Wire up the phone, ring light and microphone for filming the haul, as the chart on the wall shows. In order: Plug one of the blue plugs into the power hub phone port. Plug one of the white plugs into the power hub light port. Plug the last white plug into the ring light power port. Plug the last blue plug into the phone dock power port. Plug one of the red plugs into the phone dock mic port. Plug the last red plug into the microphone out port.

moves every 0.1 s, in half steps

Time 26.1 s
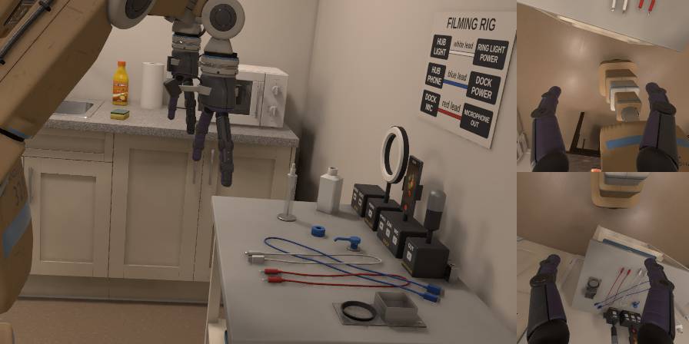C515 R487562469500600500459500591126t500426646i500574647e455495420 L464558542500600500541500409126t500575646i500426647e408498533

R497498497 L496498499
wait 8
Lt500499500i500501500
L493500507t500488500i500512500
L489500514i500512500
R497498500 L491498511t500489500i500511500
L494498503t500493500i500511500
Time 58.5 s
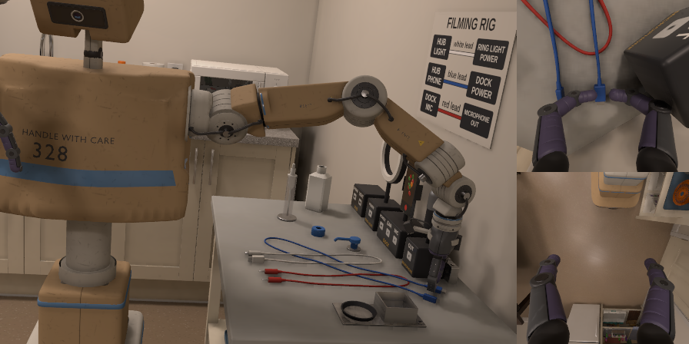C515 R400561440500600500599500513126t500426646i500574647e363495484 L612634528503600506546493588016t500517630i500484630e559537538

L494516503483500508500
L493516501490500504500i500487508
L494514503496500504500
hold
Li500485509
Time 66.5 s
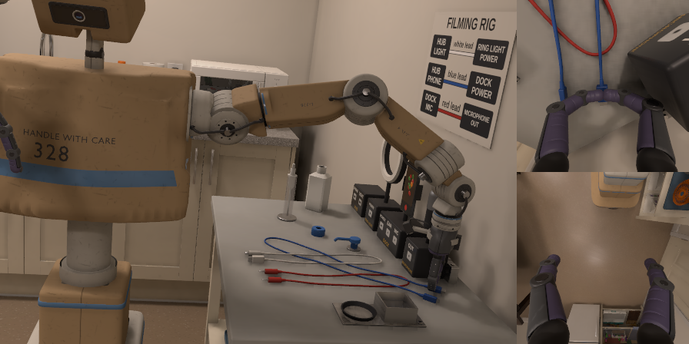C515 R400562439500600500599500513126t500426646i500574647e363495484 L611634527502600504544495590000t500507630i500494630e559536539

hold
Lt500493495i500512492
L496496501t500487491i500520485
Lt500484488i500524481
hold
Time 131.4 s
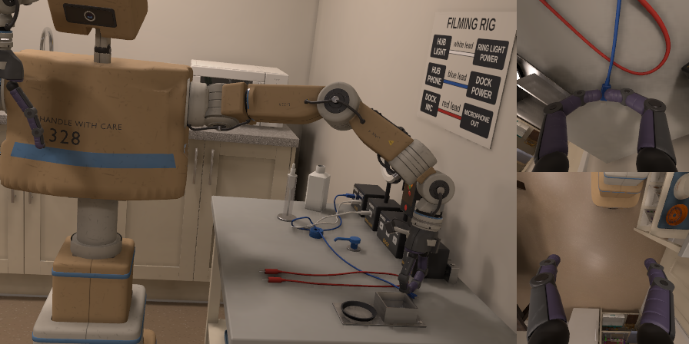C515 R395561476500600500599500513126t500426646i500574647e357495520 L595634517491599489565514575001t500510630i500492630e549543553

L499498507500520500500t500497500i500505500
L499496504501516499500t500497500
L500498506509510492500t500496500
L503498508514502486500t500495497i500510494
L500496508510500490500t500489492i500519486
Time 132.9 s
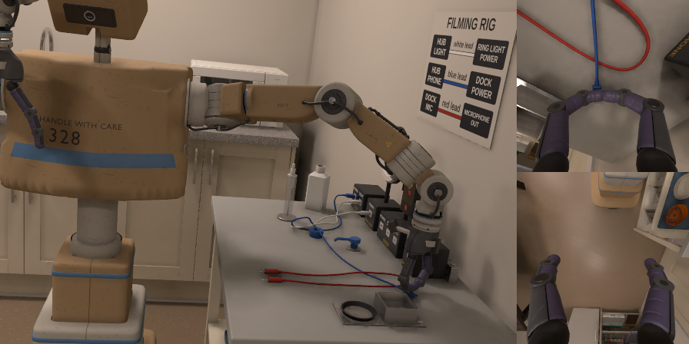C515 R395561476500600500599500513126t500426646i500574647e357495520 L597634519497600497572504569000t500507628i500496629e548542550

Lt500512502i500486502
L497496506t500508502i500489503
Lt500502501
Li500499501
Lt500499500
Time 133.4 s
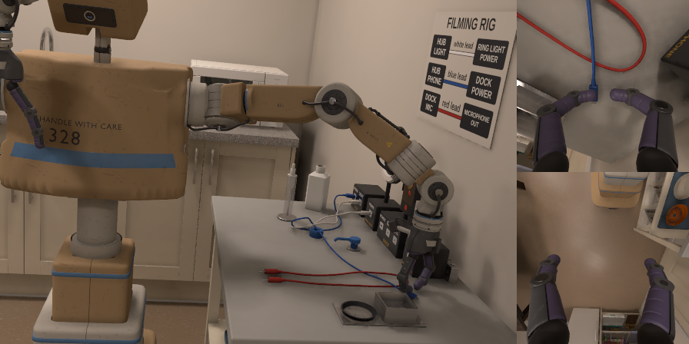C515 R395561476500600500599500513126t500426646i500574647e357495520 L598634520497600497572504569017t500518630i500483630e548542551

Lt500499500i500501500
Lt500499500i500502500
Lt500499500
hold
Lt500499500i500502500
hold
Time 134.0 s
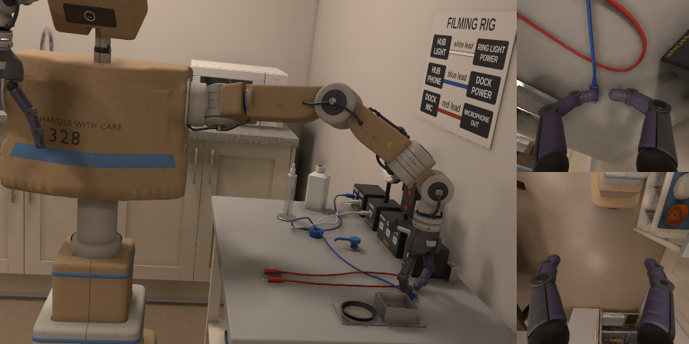C515 R395561476500600500599500513126t500426646i500574647e357495520 L598634520497600497572504569014t500516630i500486630e548542551

hold
L494498500494502506500i500500501
L490498496487508516500
L489498494484510518500i500499501
L489498497486510514500i500498501
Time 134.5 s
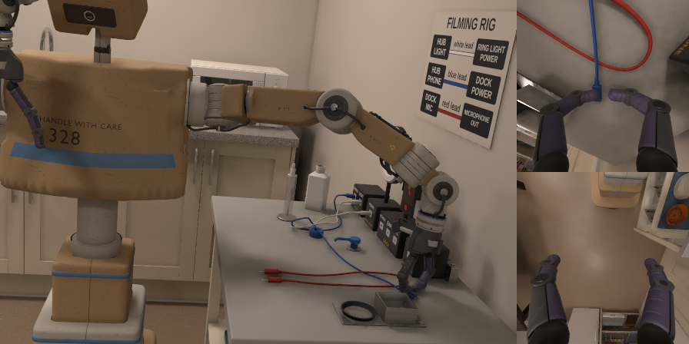C515 R395561476500600500599500513126t500426646i500574647e357495520 L597634519488599490575515565012t500515630i500487630e549546552

L489498500496508501500e500498503
L489500500509506489500i500497501e489474483
L490500499516504482500e480470466
L493500501517500477500i500496502
L496500501514500480500
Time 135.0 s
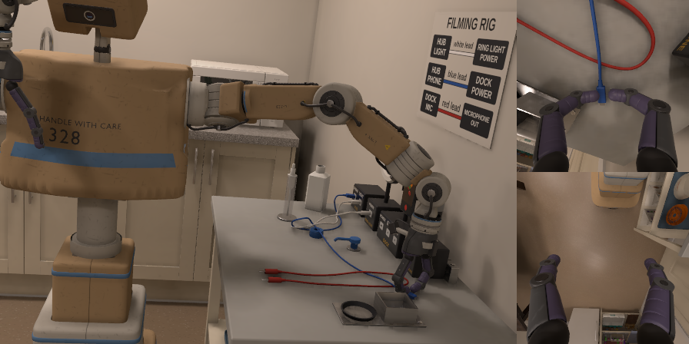C515 R395561476500600500599500513126t500426646i500574647e357495520 L596635518495600496579506562011t500515630i500488629e546540548

L497502503i500495504
L497504506i500494504
Li500494505
Li500493505
Li500493506
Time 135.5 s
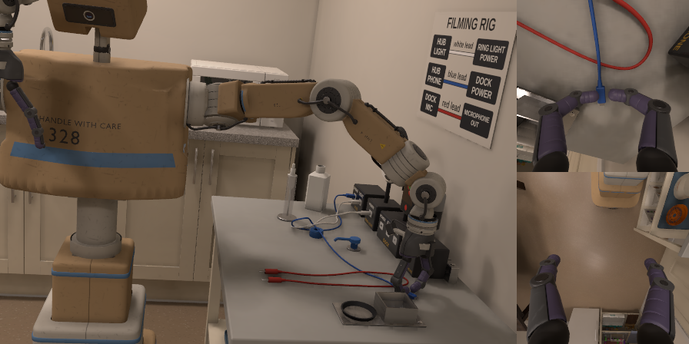C515 R395561476500600500599500513126t500426646i500574647e358495520 L596635518501600500579499562012t500515630i500487628e545539546

hold
Lt500502500i500491507
L496500504500496500500i500490507
L496492504497490503500i500489508
L494492503496492504500i500489507
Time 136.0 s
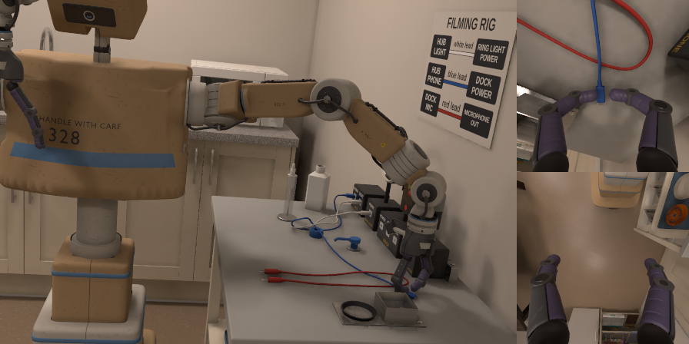C515 R395562476500600500599500513126t500426646i500574647e358495520 L596634518500600499577500564017t500517630i500484631e545538547

L493496501496496504500i500491505
L493498499499498501500i500502498
L494500500503500497500i500506496
L496502501504500496500i500507496
L497504503504500496500
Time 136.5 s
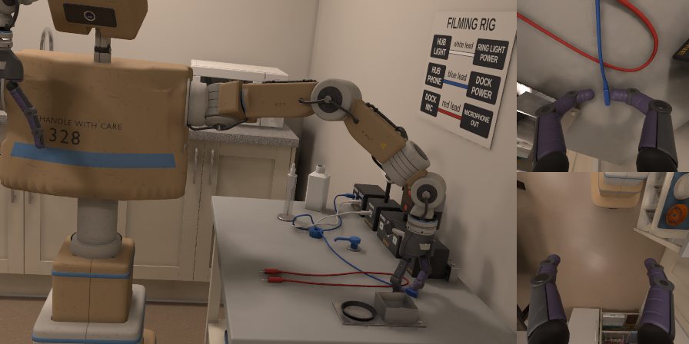C515 R395561476500600500599500513126t500426646i500574647e357495520 L595635518499600499576501566020t500518630i500480632e545539547

L497502503501500496500
hold
L497496503501500499500
hold
hold
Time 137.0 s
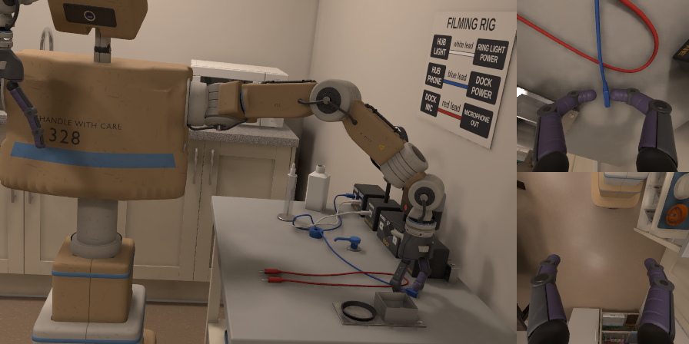C515 R395561476500600500599500513126t500426646i500574647e357495520 L595636518501600501575498566017t500517630i500483631e545539546

L500490506504490493500
L500484506509482489500
L494484500504486496500
L490486496494496506500
L489488494489500511500
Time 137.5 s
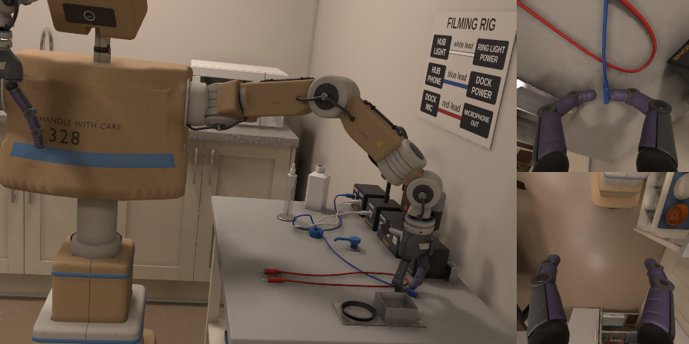C515 R395562475500600500599500513126t500426646i500574647e357495520 L595634518504600503569495572017t500517630i500483631e544537545

L489488494486500514500
L489492494486500514500
L489494494487500510500
L489496494491500506500
L490500496
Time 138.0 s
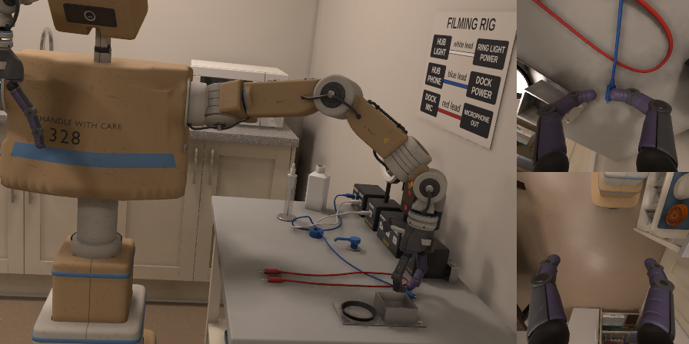C515 R395561476500600500599500513126t500426646i500574647e357495520 L593633515494600493569510572017t500517630i500483631e547537550

L492500497
L493498499
hold
hold
L497496503
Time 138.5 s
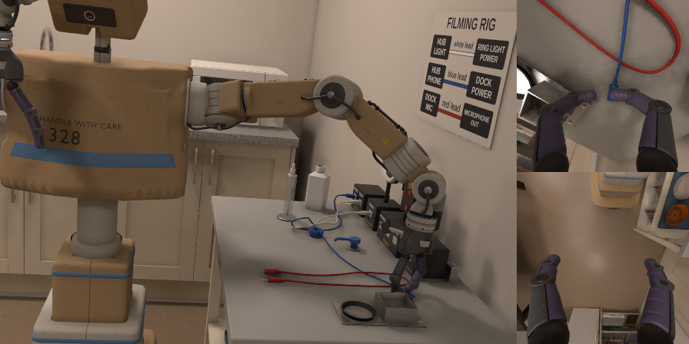C515 R395561476500600500599500513126t500426646i500574647e357495520 L592633514493599492569510572017t500517630i500483631e547538550

hold
hold
hold
hold
hold
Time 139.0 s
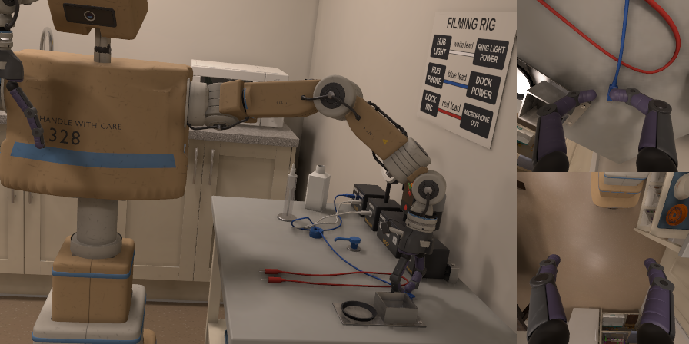C515 R395561476500600500599500513126t500426646i500574647e357495520 L592633514493599492569511572017t500517630i500483631e547538550

hold
hold
hold
hold
hold
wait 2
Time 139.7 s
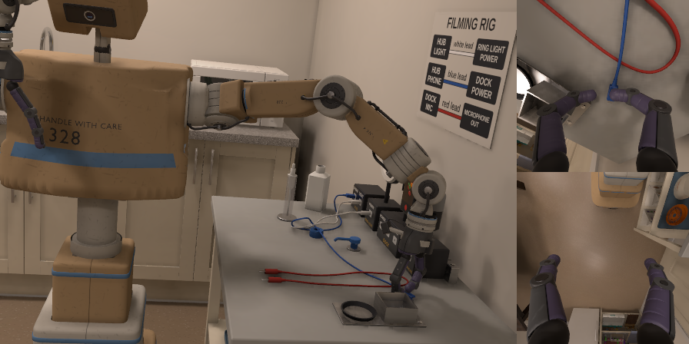C515 R395561476500600500599500513126t500426646i500574647e357495520 L592633514493599492569511572017t500517630i500483631e547538550

hold
hold
hold
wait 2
L500498506500506500500t500497500i500505500
L501498510499512501500
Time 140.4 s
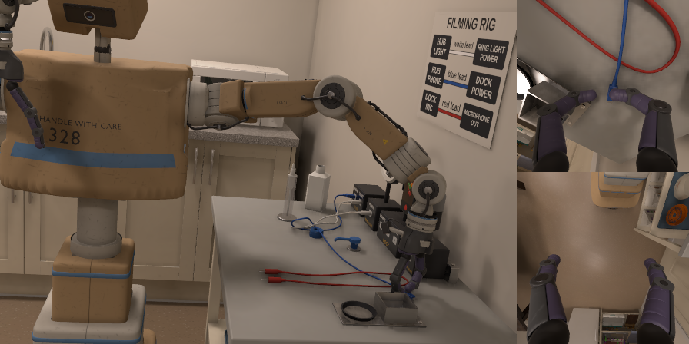C515 R395561476500600500599500513126t500426646i500574647e357495520 L592633514493599492569511571017t500517630i500484631e547538550

L503496511499514501500t500497500i500505499
L501496510499514501500t500497500i500506499
L501498507499514501500t500497501i500505500
L503498508499512501500t500497500i500505500
L500496506499510501500t500496500i500505500
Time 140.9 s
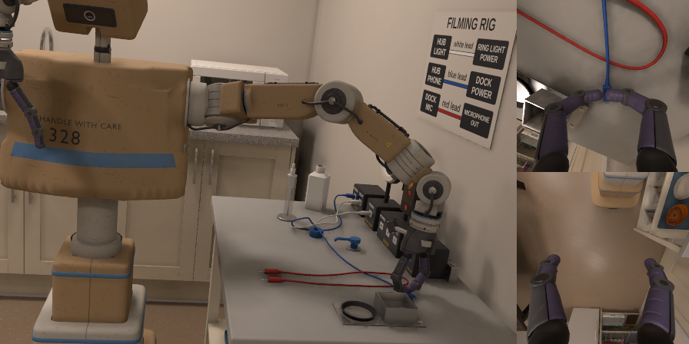C515 R395561476500600500599500513126t500426646i500574647e357495520 L593634516490599492579513561002t500511630i500492631e548541551

L499496504501508499500t500496500
L500498506507504490500t500496500i500499500
L503498508511502483500t500496500
L501496507510500487500t500499498i500507496
Lt500493494i500517489
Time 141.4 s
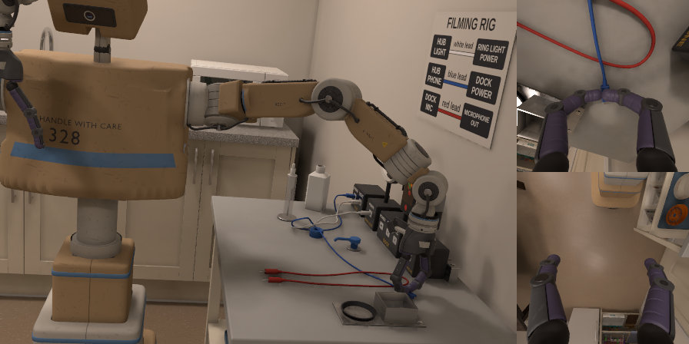C515 R395561476500600500599500513126t500426646i500574647e357495520 L595634517498600498581503558000t500506630i500492631e546538547

Lt500488490i500525481
L497496503t500486489i500524480
L497496503t500486490i500523481
L499496504t500491494i500516488
L500496506t500501499i500502497
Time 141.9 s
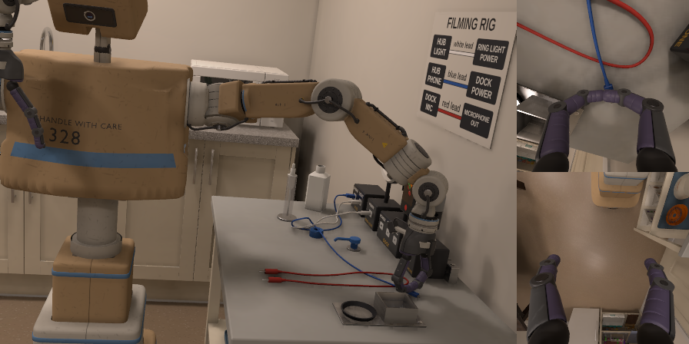C515 R395561476500600500599500513126t500426646i500574647e357495520 L595634518498600499581502558000t500506628i500496629e546539547

L504496507t500508502i500490501
L507496510t500508502i500489501
L504496507499500499500
Lt500503501
Lt500502501
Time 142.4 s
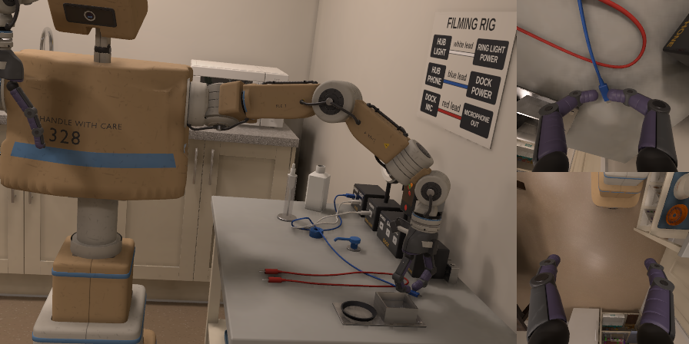C515 R395561476500600500599500513126t500426646i500574647e357495520 L597634519498600498581502558012t500514630i500486630e546539548

Lt500502501
hold
hold
hold
hold
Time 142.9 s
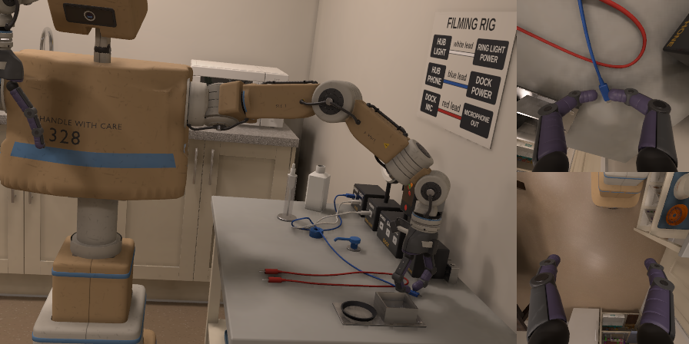C515 R395561476500600500599500513126t500426646i500574647e357495520 L597634519498600498581502558014t500516630i500485630e546539548

hold
hold
hold
hold
L497496503499498501500t500499500i500501500
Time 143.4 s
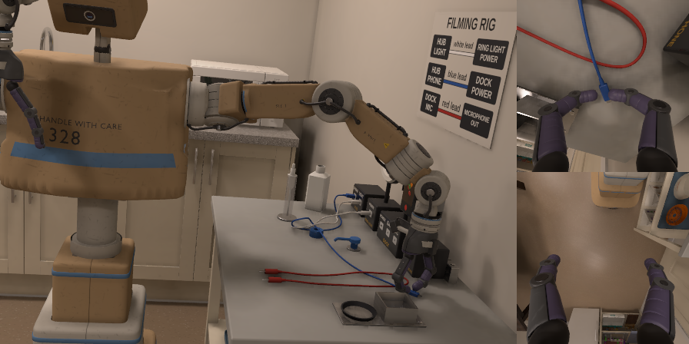C515 R395561476500600500599500513126t500426646i500574647e357495520 L597634519498600498581502558014t500516630i500485630e546539548

L497494506494488506500t500495500i500505500
L499492507490478513500
L500492508490474513500t500496500i500505500
L501496507493474507500t500497500i500505500
L500496506494472503500t500497500i500505500
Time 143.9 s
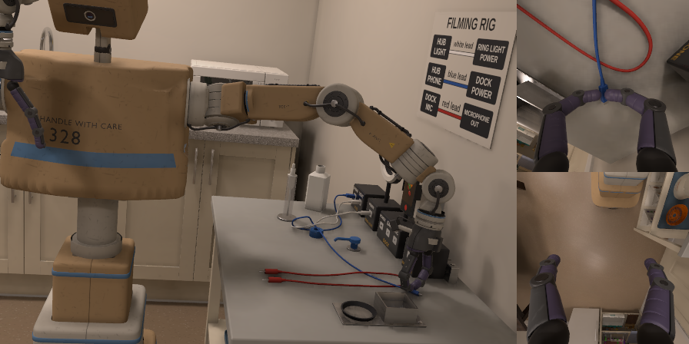C515 R395561476500600500599500513126t500426646i500574647e357495520 L597634519491599491569513572003t500510630i500490631e549542553

L500496506499474499500t500499498i500505497
L499498504511486492500t500499498
L496500504523496483500t500498499i500506497
L496498501527500479500
L497498503526500480500i500504499
